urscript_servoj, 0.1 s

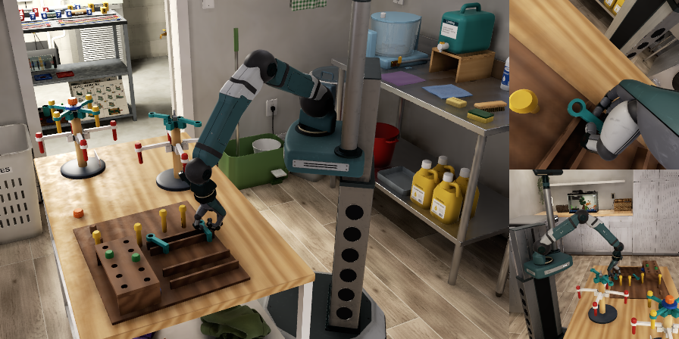R joints -57 51 88 55 -160, 359 418 33, 36 18 -91, -71 -59 -40, 5, tips 18 32 107, 18 60 108, 6 44 71. Torso joints 668. Base. Camera -40 1785 978, 15 -88 -46, -98 -17 0
servoj([-0.9995, 0.8978, 1.5429, 0.9532, -2.7898])
rq_move(243)
set_thumb([0.018, 0.032, 0.107])
set_index([0.018, 0.060, 0.108])
set_middle([0.006, 0.044, 0.071])
set_torso([0.668])
set_base([0.000, 0.000, 0.0000])

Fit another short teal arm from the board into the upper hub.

servoj([-1.0021, 0.8869, 1.5670, 0.9472, -2.7878])
rq_move(248)
set_thumb([0.018, 0.033, 0.106])
set_index([0.018, 0.059, 0.107])
set_base([0.000, 0.000, -0.0003])
